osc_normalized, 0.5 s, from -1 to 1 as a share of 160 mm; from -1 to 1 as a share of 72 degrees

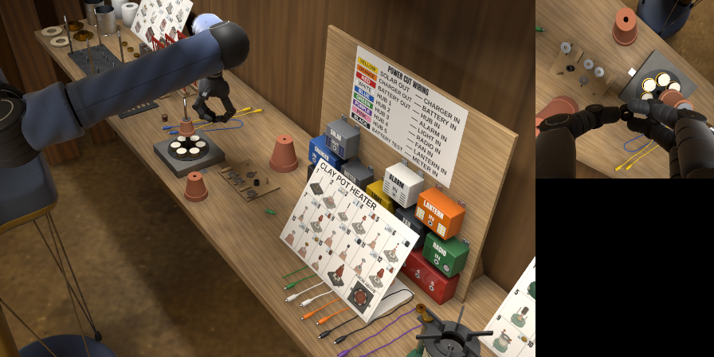R 792 44 204, -1 2 -100, -54 84 2, 8, tips 0 -17 158, 15 13 160, -15 14 160. Base. Camera -129 -1568 1439, 45 63 -63, 82 -57 1

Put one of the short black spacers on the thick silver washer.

[-0.115, 0.192, 0.249, 0.003, 0.007, 0.288, 1.00, 0.000, 0.000, 0.000, 0.000, 0.000, 0.000, 0.000, 0.000, 0.000, 0.000, 0.000, 0.000]
